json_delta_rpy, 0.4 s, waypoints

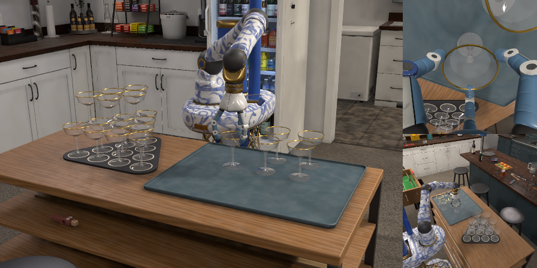R 497 303 116, 1 -2 -100, 100 -1 1, 80, tips 0 -48 147, 42 24 147, -41 24 147. Base. Camera 1932 956 633, -84 -45 -31, -47 88 -2

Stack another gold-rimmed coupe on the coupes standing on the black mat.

{"arm": {"position": {"x": 0.1, "y": 0.1, "z": 2.8}, "grip": 0.44, "thumb": {"thumb_x": 0.0, "thumb_y": 10.1, "thumb_z": -1.4}, "index": {"index_x": -13.2, "index_y": -7.2, "index_z": -2.1}, "middle": {"middle_x": 13.2, "middle_y": -7.2, "middle_z": -2.1}}, "base": {"forward": 0.0, "left": -0.5, "turn_left": 0.0}}
